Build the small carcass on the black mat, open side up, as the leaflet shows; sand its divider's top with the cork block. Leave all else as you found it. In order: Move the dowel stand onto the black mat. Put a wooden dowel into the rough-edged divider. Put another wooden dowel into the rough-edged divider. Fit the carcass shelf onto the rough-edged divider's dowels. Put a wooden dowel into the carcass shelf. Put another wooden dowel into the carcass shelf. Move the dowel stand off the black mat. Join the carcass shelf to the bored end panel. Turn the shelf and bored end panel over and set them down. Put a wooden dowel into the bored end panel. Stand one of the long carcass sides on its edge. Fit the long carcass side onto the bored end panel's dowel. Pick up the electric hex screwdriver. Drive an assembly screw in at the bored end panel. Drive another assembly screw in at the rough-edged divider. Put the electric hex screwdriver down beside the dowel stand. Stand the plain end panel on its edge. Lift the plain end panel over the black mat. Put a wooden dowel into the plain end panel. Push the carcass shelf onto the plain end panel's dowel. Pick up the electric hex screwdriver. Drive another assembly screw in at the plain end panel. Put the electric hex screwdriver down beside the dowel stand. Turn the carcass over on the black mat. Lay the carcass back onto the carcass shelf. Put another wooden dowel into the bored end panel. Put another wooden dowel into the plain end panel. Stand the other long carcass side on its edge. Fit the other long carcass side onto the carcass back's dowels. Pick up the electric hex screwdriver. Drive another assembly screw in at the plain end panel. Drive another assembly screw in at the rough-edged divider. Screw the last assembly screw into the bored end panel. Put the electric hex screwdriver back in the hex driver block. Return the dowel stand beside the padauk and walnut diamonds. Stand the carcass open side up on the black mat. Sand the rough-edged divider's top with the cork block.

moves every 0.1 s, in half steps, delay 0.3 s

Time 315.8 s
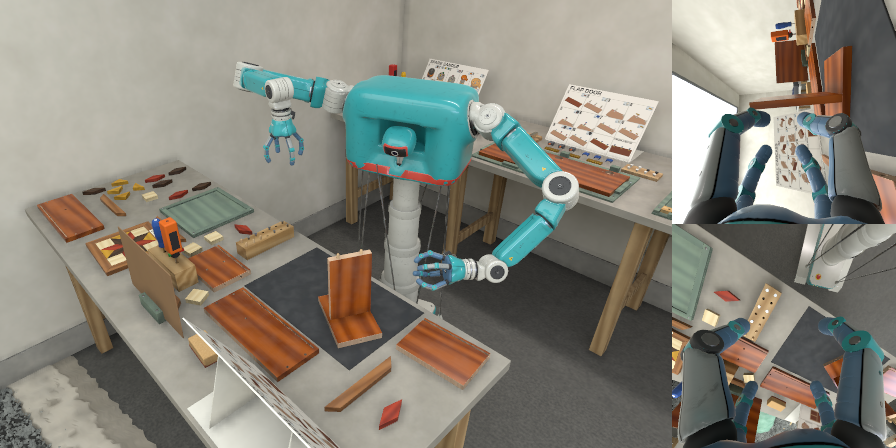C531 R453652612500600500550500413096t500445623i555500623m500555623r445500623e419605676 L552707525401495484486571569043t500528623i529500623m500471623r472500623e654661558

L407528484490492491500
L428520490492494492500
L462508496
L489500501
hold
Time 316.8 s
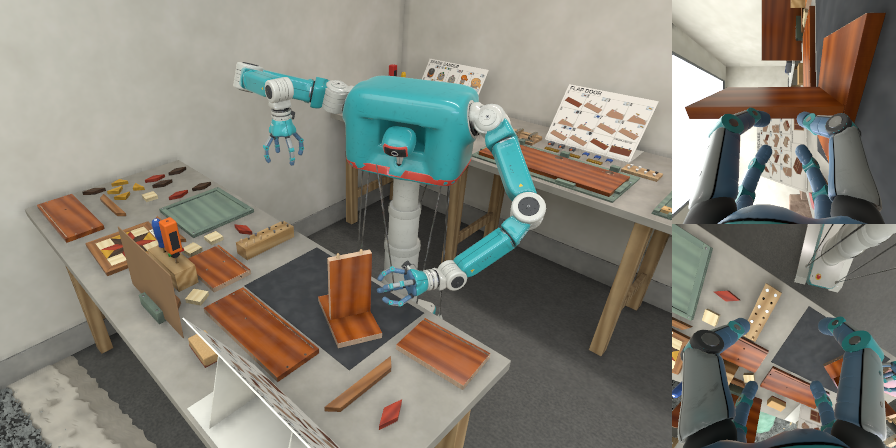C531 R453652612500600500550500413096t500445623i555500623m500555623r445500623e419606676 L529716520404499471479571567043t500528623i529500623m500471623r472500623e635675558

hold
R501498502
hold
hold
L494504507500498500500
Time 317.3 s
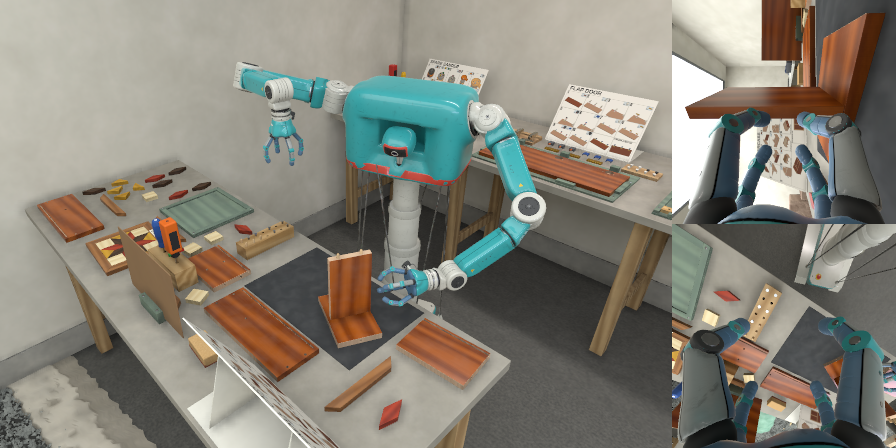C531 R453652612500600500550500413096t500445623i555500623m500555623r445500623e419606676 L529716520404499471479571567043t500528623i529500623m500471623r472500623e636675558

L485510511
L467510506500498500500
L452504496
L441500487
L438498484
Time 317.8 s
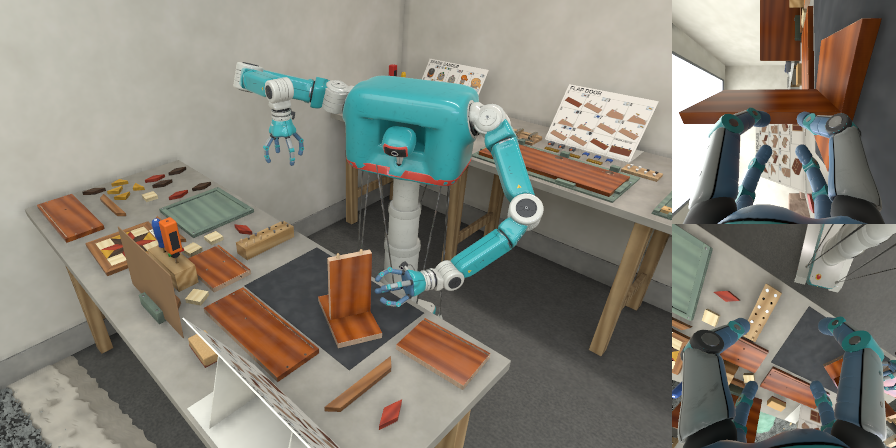C531 R453652612500600500550500413096t500445623i555500623m500555623r445500623e419606676 L525718521405499470478571567043t500528623i529500623m500471623r472500623e632678560

L441498482
L446496484
L462496488
L477496494
L490496497
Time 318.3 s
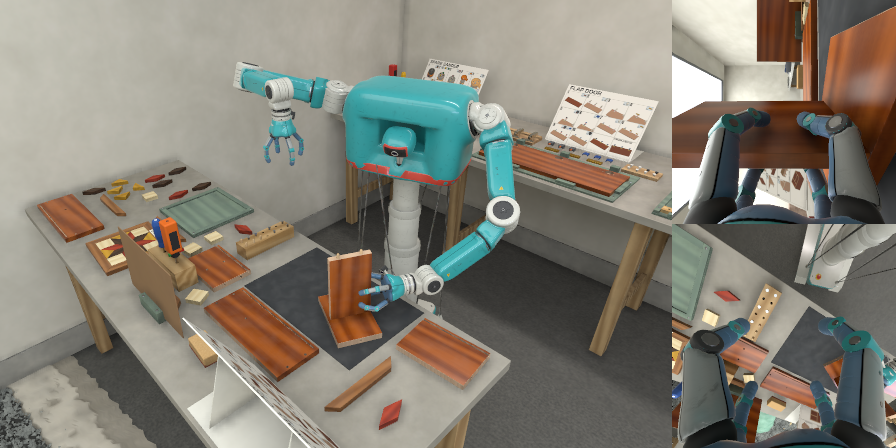C531 R453652612500600500550500413096t500445623i555500623m500555623r445500623e419606676 L509718516405499470478571567043t500528623i529500623m500471623r472500623e614678559

hold
L502498501
Lt500495500i496500500m500504500r504500500
Lt500487500i488500500m500512500r512500500
Lt500487500i488500500m500512500r512500500
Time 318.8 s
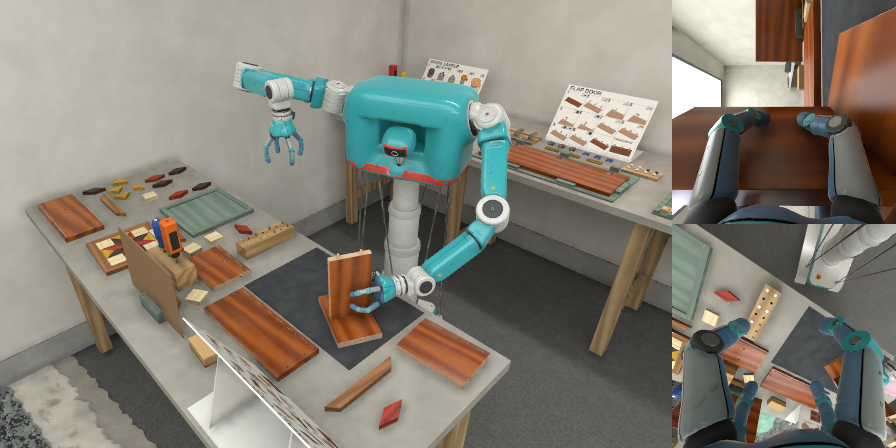C531 R453652612500600500550500413096t500445623i555500623m500555623r445500623e419606676 L505718515405499470478571567043t500528623i529500623m500471623r472500623e610678559

Lt500498499i493500500m500507500r506500500
Lt500487492i483500490m500516490r517500490
Lt500475482i468500475m500531476r532500475
Lt500469477i462500466m500537468r537500467
Lt500469476i461500464m500537466r538500465
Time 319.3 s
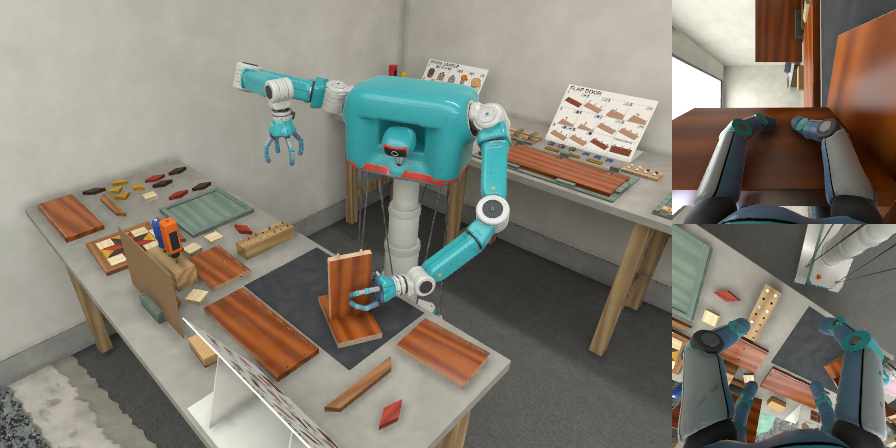C531 R453652612500600500550500413096t500445623i555500623m500555623r445500623e419606676 L505718516405500470478571567025t500520623i520500623m500481623r482500623e610678559

Li461500463m500538465r538500464
hold
hold
hold
L502486499
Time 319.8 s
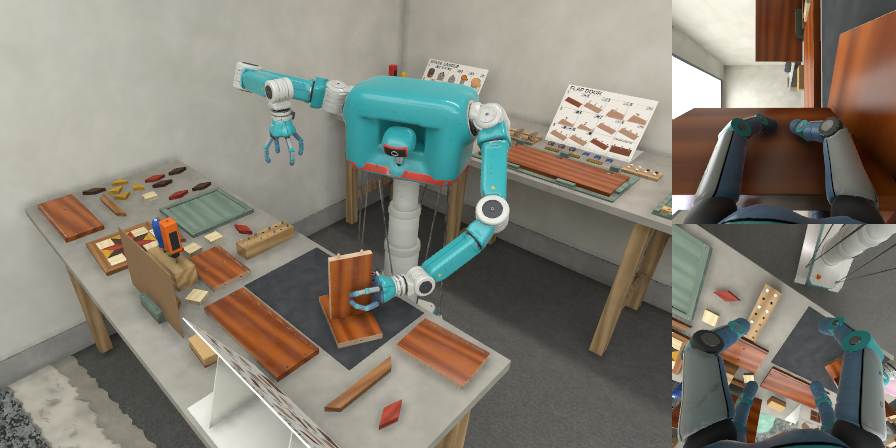C531 R453652612500600500550500413096t500445623i555500623m500555623r445500623e419606676 L505718516405499469478571567022t500518621i519500622m500482621r483500622e610678559

L502470499
L503432503
L506398510e556476482
L527386524499512502500e574456472
L546390537500524500500e582430461
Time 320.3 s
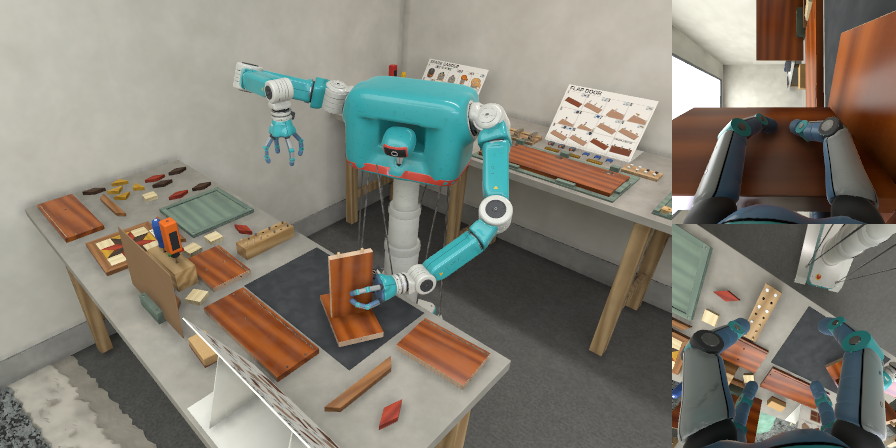C531 R453652612500600500550500413096t500445623i555500623m500555623r445500623e419606676 L506712515405500469478571567022t500518621i519500622m500482621r483500622e615677557

L559394542500528500500e581408459
L560394547499528502500e572394463
L560396547499528502500
L560396547499528502500
L561396545499530502500
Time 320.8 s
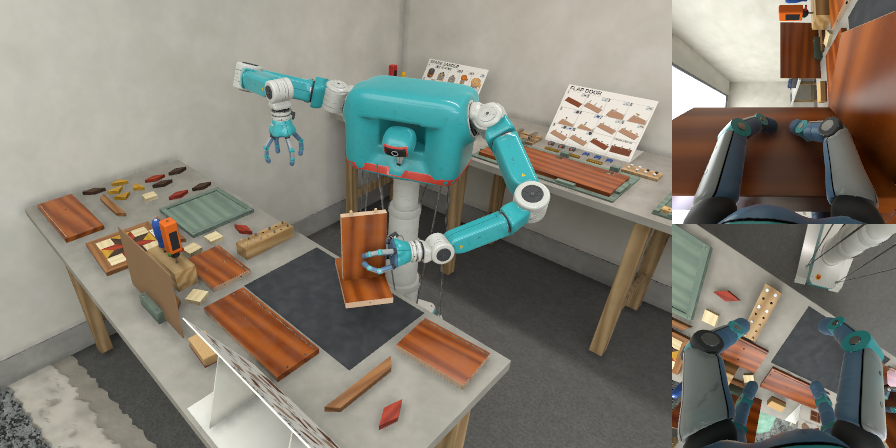C531 R453652612500600500550500413096t500445623i555500623m500555623r445500623e419606676 L518684524401500487491571570022t500518621i519500622m500482621r483500622e636657548

L561398545500530500500
L561398545500528500500t500471478
L561398545500528500500
L561396545500530500500
L559400544500528500500
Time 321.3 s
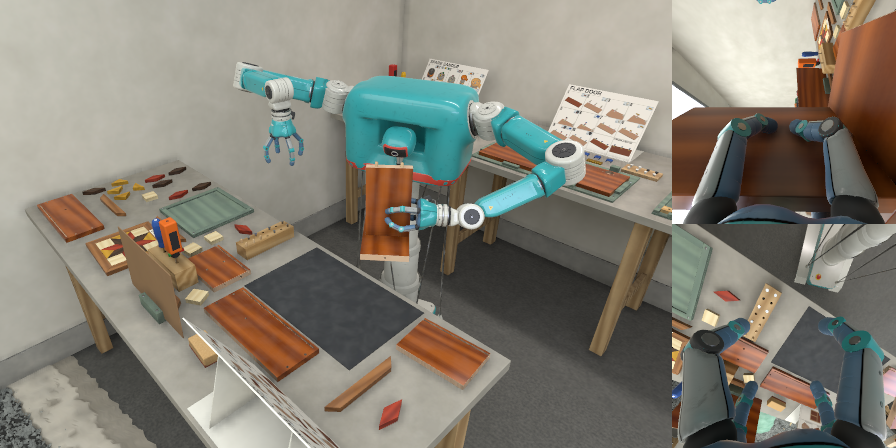C531 R453652612500600500550500413096t500445623i555500623m500555623r445500623e419606676 L534657536401500514510571570022t500518621i519500622m500482621r483500622e651626548

L552414538500524500500
L540434529502520501500
L523462516
L507486506500504500500
hold
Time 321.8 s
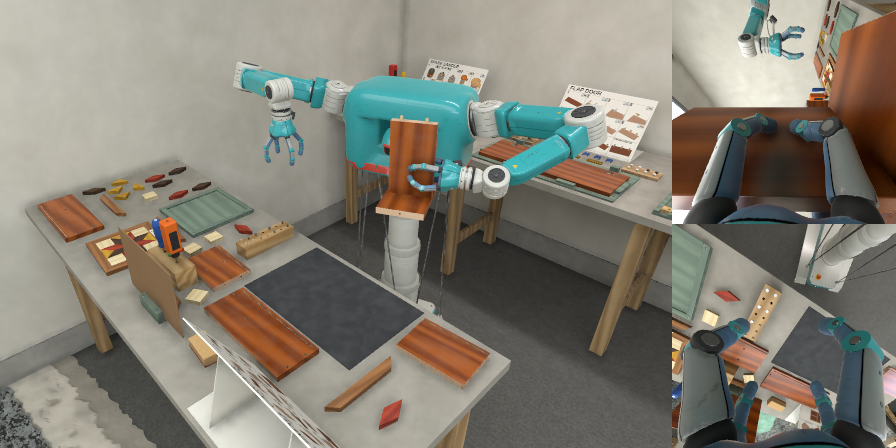C531 R453652612500600500550500413096t500445623i555500623m500555623r445500623e419606676 L549634547407500536525571566022t500518621i519500622m500482621r483500622e661608556

hold
hold
B500500496
Li460500462m500538464 B500500489
B500500478
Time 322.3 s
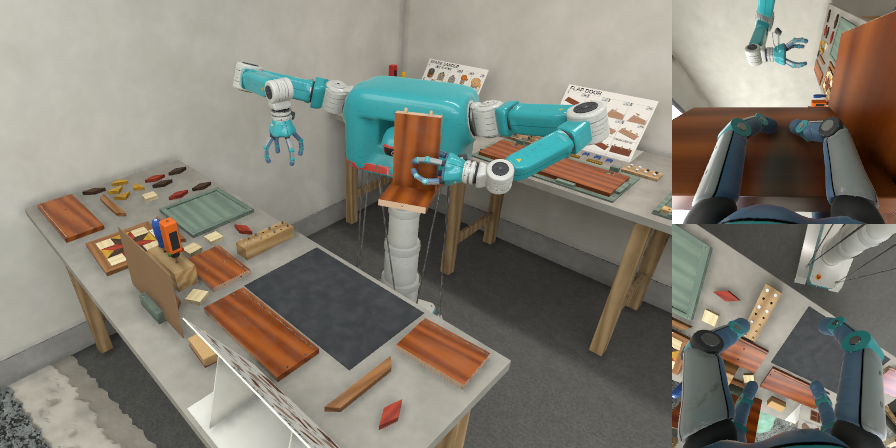C531 R453652612500600500550500413096t500445623i555500623m500555623r445500623e419606676 L549633548407500538527571566022t500518621i519500622m500482621r483500622e661607557

B500499469
B500498462
R499498504 L499494502 B500497456
L498496499 B500496450
L498496501 B500495443
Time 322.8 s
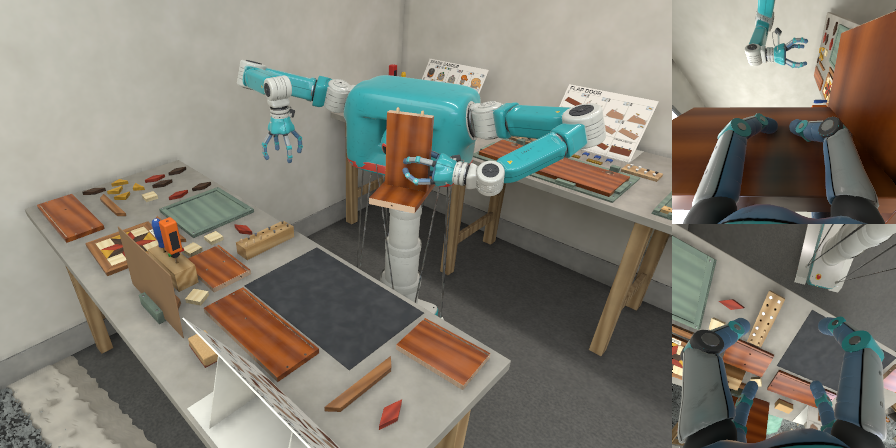C531 R451652621500600499542500409096t500445623i555500623m500555623r445500623e422606687 L541633549411500545532571563022t500518621i519500622m500482621r483500622e653607548

B500493438
B500491433
R499498502 B500489430
Lt500472479r538501463 B499487427
B499484426
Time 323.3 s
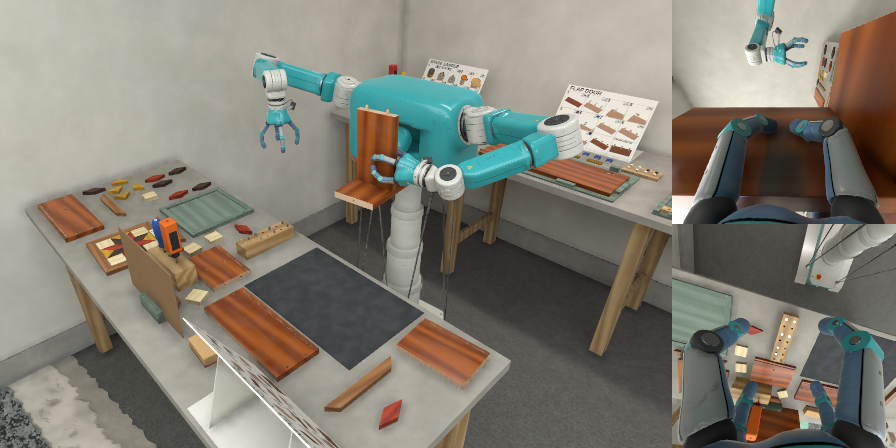C531 R446652645500600500521500402096t500445623i555500623m500555623r445500623e433606716 L518633554423500564545571554022t500518621i519500622m500482621r483500622e627607528

L501494502 B500481423
B500478424
B500476424
B501473422
B503471423
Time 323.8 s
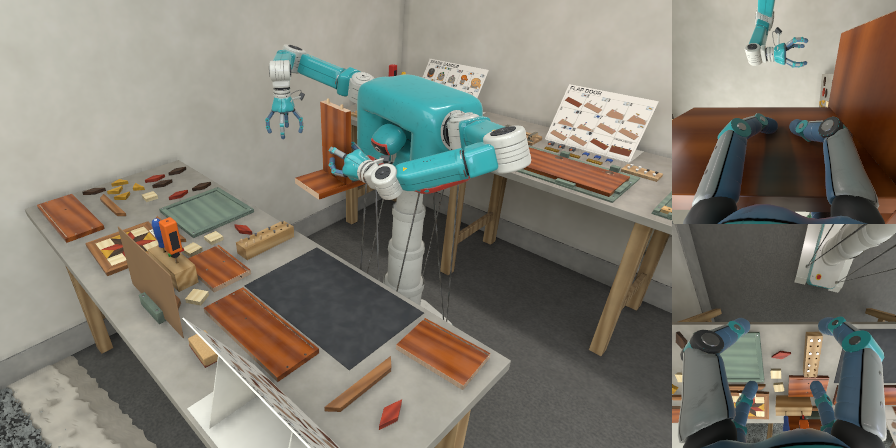C531 R448652676500600500492500400096t500445623i555500623m500555623r445500623e457606748 L491633569445500583559571539022t500518621i519500622m500482621r483500622e588607512

R499498502 B504468424
B505466432
B505464444
B505462452
B504460460
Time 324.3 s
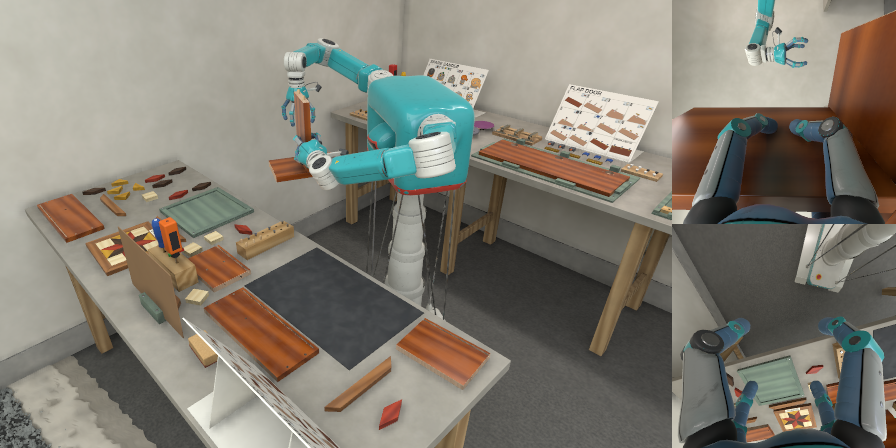C531 R460652708500600500461500408096t500445623i555500623m500555623r445500623e490606773 L467633592473500596568571519022t500518621i519500622m500482621r483500621e543607508

B503458465
B503456468
L504496499 B503455472
B503453484
B502452493
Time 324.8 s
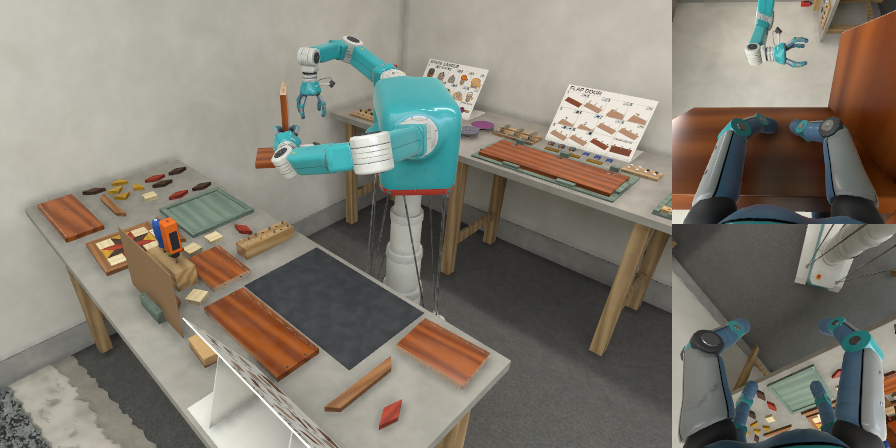C531 R472652724500600500443500418096t500445623i555500623m500555623r445500623e514606783 L455633610493500600571571505022t500518621i519500622m500482621r483500621e512607513

R503496497 B501451497
hold
hold
Lt500472480i460501461r538501463
hold
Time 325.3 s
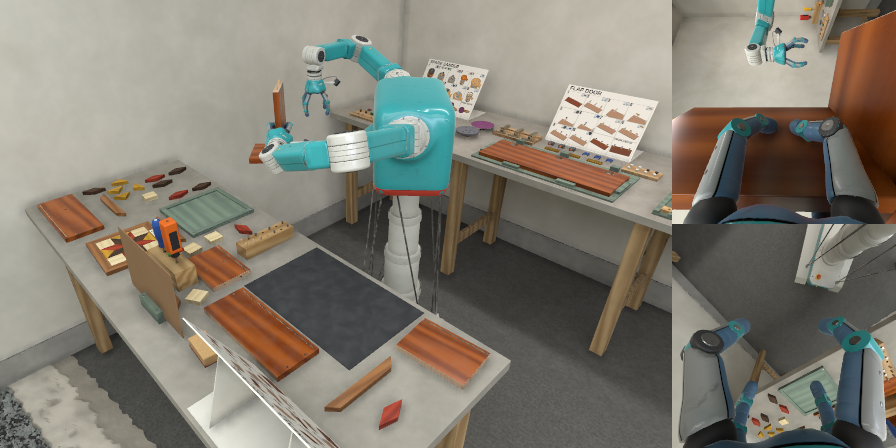C531 R474652728499600500440500420096t500445623i555500623m500555623r445500623e519606784 L453633614498500600571571501022t500518621i519500622m500482621r483500621e504607514

hold
L504494499
hold
hold
hold
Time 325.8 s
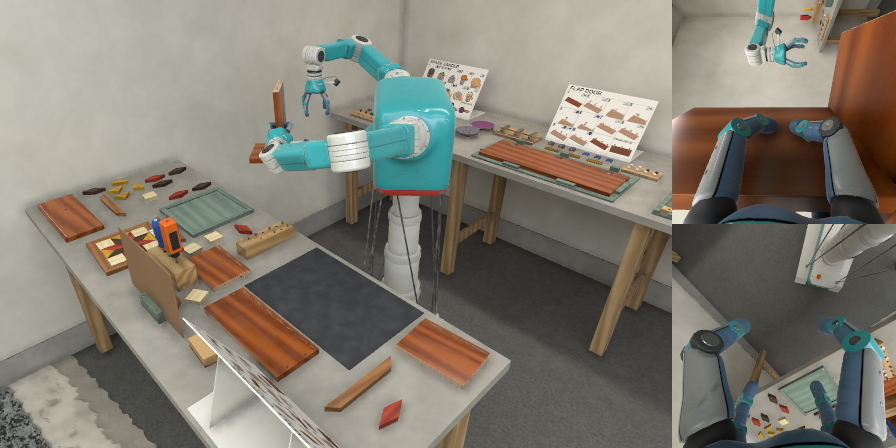C531 R474652728500600500440500420096t500445623i555500623m500555623r445500623e519606784 L452633614498500600571571501022t500518621i519500622m500482621r483500621e504607514

hold
L495504495516500494500 B500500500
L485514488535498484500
L477522484549498478500
L472526480558498474500
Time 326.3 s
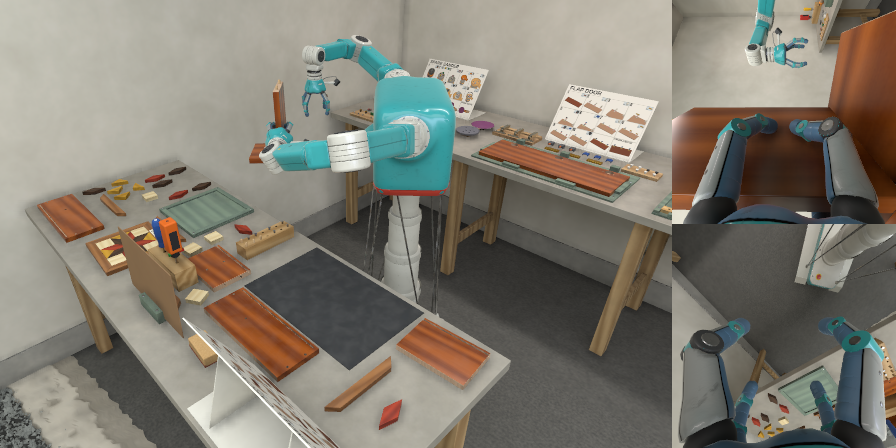C531 R473652728500600500440500420096t500445623i555500623m500555623r445500623e518606784 L452633613498496600572569505022t500518621i519500622m500482621r483500621e504609514

R504496501 L472528482563498471500
L472528482565496472500
R504498501 L472528482565496472500
L473528483563498471500e473588539
L473526485563498471500e478586544
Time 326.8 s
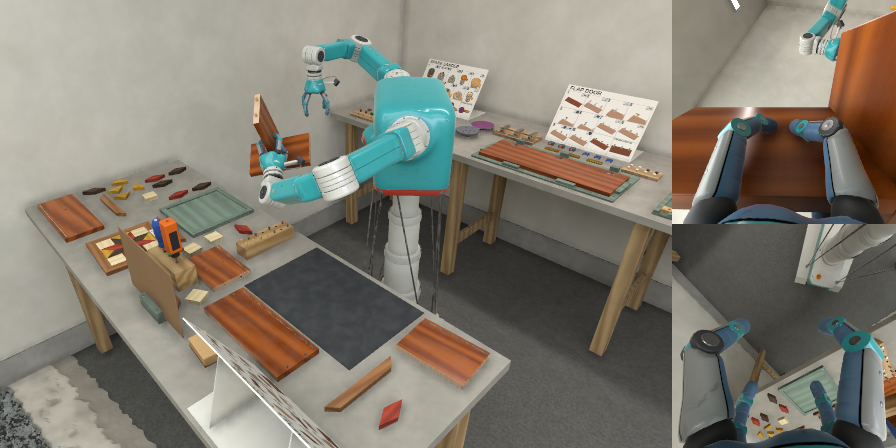C531 R473652728500600500440500420096t500445623i555500623m500555623r445500623e518606784 L443641608487446583585537537022t500518621i519500622m500482621r483500621e495632519

L473524485565498472500e484586547
L475522485565498472500e489582551
L475522485565498472500e495576550
L473520485565498472500t500473481i460501460m501538464r539501463e499568551
R502498499 L473520485563498471500e501560550
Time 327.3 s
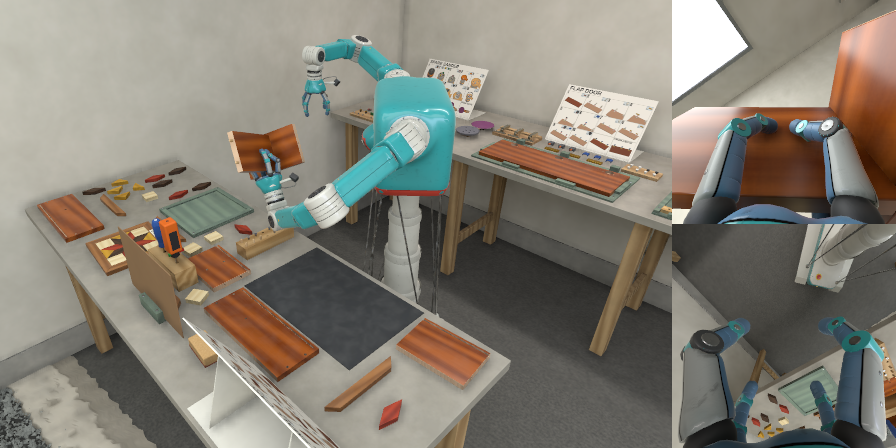C531 R473652728500600500440500420096t500445623i555500623m500555623r445500623e519606784 L434649601465414538587485547022t500518621i519500622m500482621r483500621e489656531

L475518485565498472500e501552550
L475518485565498472500e510556550
R502496501 L472516487565498473500e517558548
L471514484565500473500e513546547
L471514484565500473500e505532543
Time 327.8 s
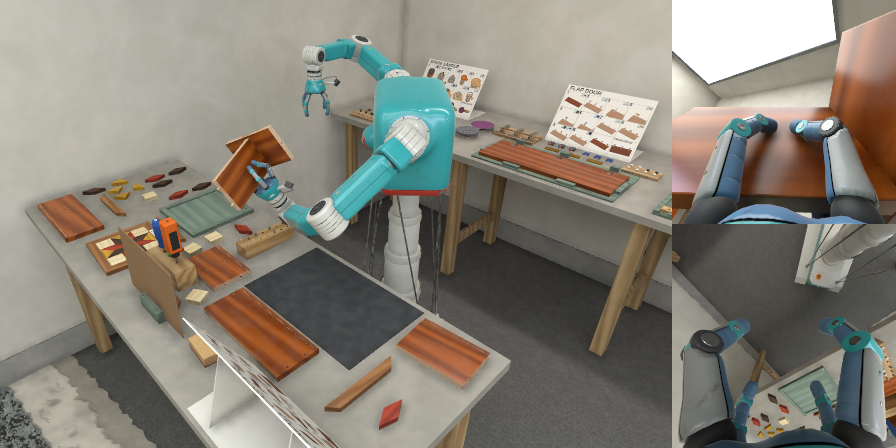C531 R473652728500600500440500420096t500445623i555500623m500555623r445500623e519606784 L426657595440422483574438526022t500518621i519500622m500482621r483500621e491673544

L472512487565498473500e502522540
L471512486565498473500e499516537
L469510484564500475500e497510534
L463514482560498476500e496506532
L452520477553498481500e490500530
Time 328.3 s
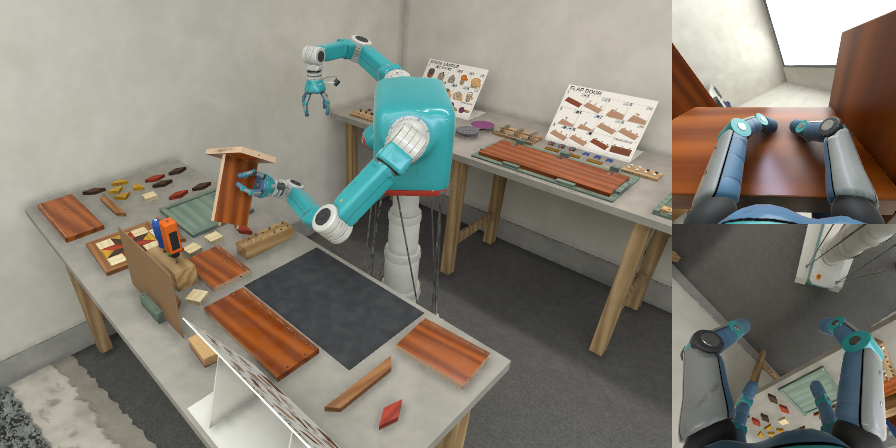C531 R473652728500600500440500420096t500445623i555500623m500555623r445500623e519606784 L417665589426464443553417482022t500518621i519500622m500482621r483500621e493682556

L427530471536496495500e482492528
L410540464523492506500e473482534
L423550470513492507500e477484533
L449552481507496506500e486490531
L475544492e494498521
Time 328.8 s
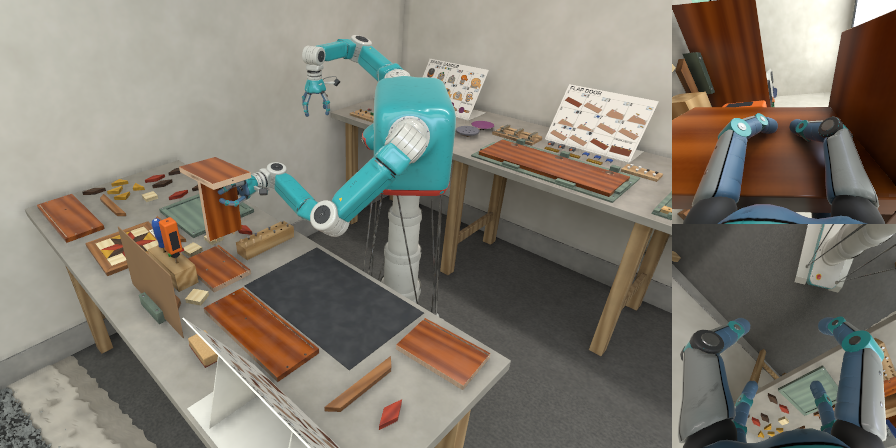C531 R473652728500600500440500420096t500445623i555500623m500555623r445500623e519606784 L399676581427500432546426450022t500518621i519500622m500482621r483500621e489682565

L494530500e501502513
L501514502t500473482i460501459m501538463r538501463
hold
L502492501499500502500
hold
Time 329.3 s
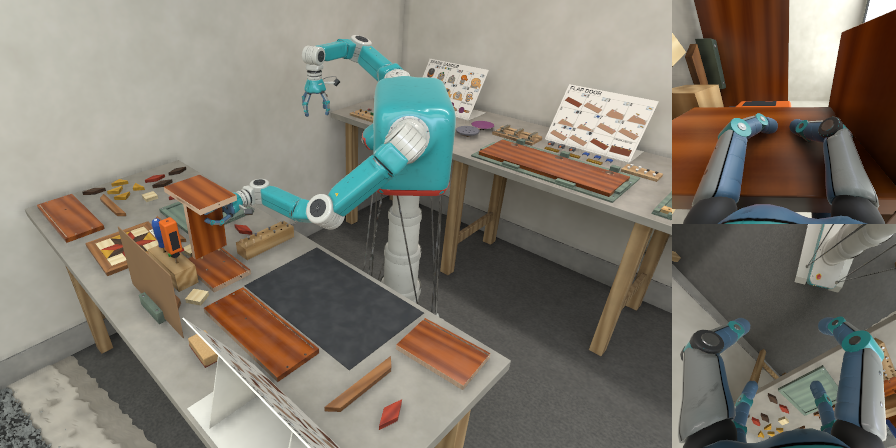C531 R473652728500600500440500420096t500445623i555500623m500555623r445500623e519606784 L392689578428501431548429449022t500518621i519500622m500482621r483500621e488681570

hold
hold
hold
L504492501
hold
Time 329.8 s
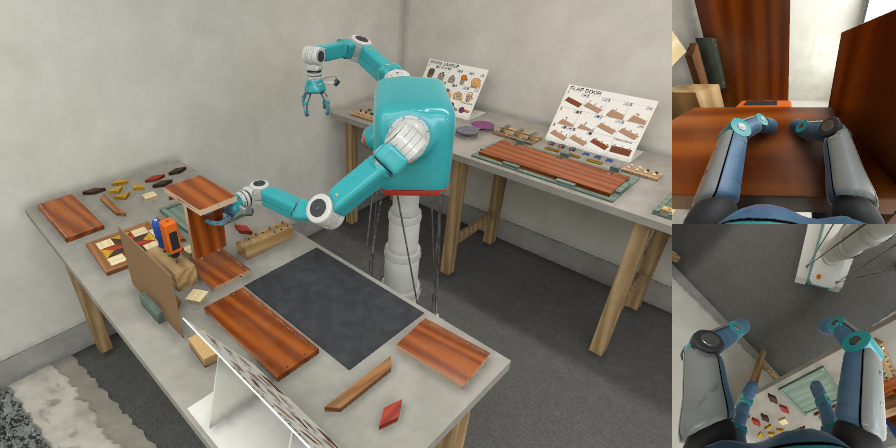C531 R473652728500600500440500420096t500445623i555500623m500555623r445500623e519606784 L392688578428501431549429449022t500518621i519500622m500482621r483500621e487681571

Li460501459m501538463r538501464
hold
Li460501458m501538463r538501463
Li460501458m501538463r538501463
L504500499500502500500i460501458m501538463r538501463
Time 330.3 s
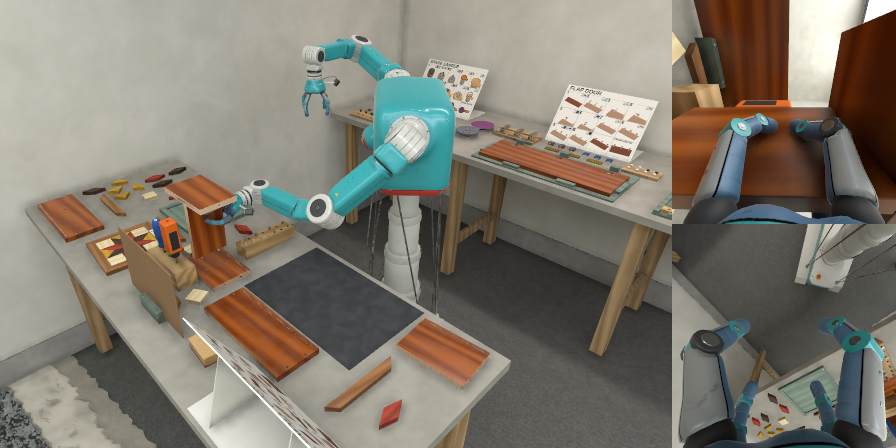C531 R473652728500600500440500420096t500445623i555500623m500555623r445500623e519606784 L392688578428501431549429449022t500518621i519500622m500482621r483500621e487681570

L510514494500504500500i460501458m501538463r538501463
L513524491500506500500i460501458m501538463r538501463
L515528491500508500500i460501458m501538463r538501463
L512520495i460501458m501538463r538501463
L507506498500502500500i460501458m501538463r538501463
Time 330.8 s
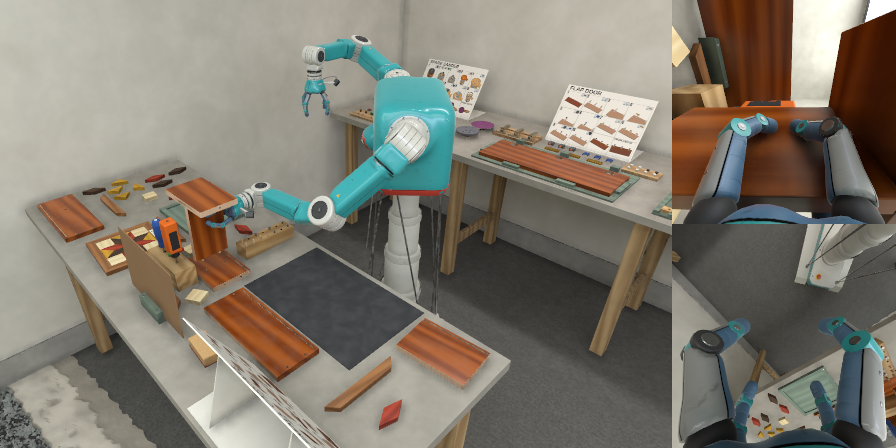C531 R473652728500600500440500420096t500445623i555500623m500555623r445500623e519606784 L393692577426501433547429448022t500518621i519500622m500482621r483500621e490683569

Li460501458m501538463r538501463
Li460501458m501538463r538501463
Li460501458m501538463r538501463
L502496501i460501458m501538463r538501463
L504504501498500499500i460501458m501538463r538501463
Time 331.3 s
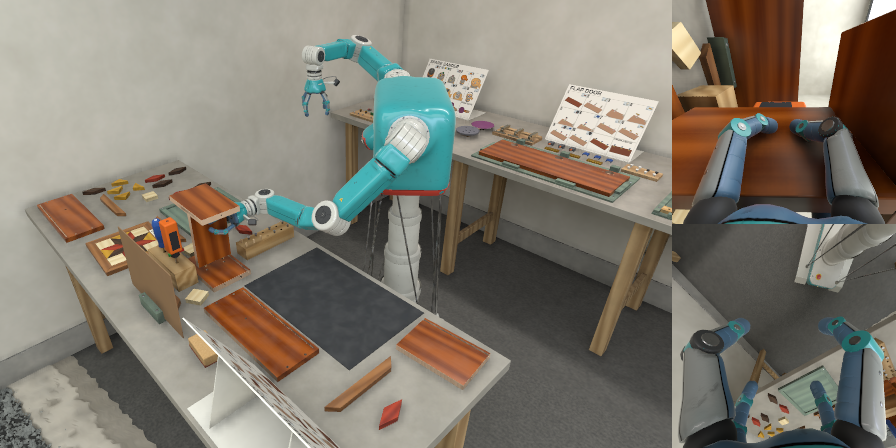C531 R473652728500600500440500420096t500445623i555500623m500555623r445500623e519606784 L395696576424501435545429446022t500518621i519500622m500482621r483500621e492685567

L503508503i460501458m501538463r538501464
L504506501t500474483i460501458m501538463r538501464
L502502501i460501458m501538463r538501464
L502502501i460501458m501538463r538501464
L502502501i460501458m501538463r538501464e496496499
